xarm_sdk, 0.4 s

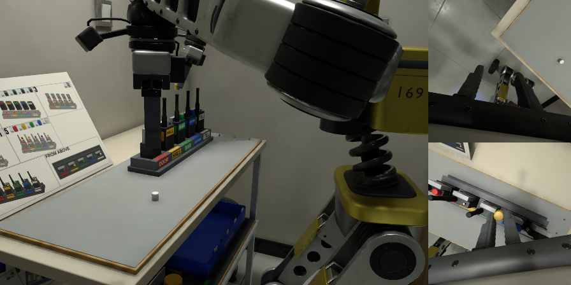R 495 -284 1033, 31 15 -94, 45 -89 1, 14. L 350 336 1039, 0 0 -100, 33 -94 0, 54. Base. Camera 165 825 1180, 18 -94 -28, -98 -20 4
right.set_servo_cartesian([495.4, -284.3, 1032.7, 179.5, -20.1, 26.7])
right.set_gripper_position(112)
left.set_servo_cartesian([350.4, 336.2, 1039.1, 179.8, 0.0, 19.5])
left.set_gripper_position(419)
base.move(0.0, 0.0, 0.0)

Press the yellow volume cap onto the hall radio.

right.set_servo_cartesian([462.3, -201.5, 1025.4, 180.1, -19.9, 5.4])
right.set_gripper_position(0)
left.set_servo_cartesian([350.4, 336.3, 1039.0, 179.8, 0.0, 19.5])
